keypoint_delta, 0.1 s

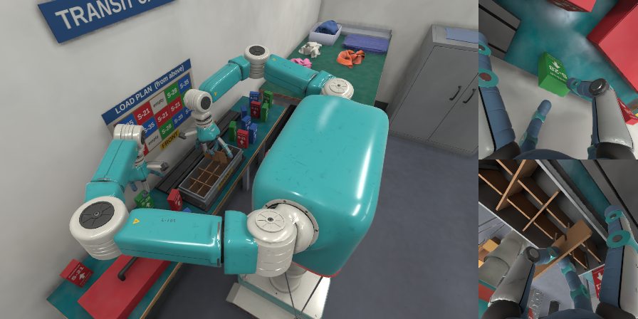R -108 626 637, 14 99 -8, 48 1 88, 0, tips 0 -6 122, 78 0 121, 0 5 122, -75 0 122. L -345 638 463, -14 97 -19, 80 0 -60, 33, tips 0 23 124, 96 0 108, 0 -23 123, -90 0 114. Base. Camera 744, -1 73 69, 100 2 0

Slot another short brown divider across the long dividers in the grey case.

R502511503495501501495501501t500512493i498500501m500483488r500500500 L500500500t500500500i499500500m500500500r496500496 B500500500
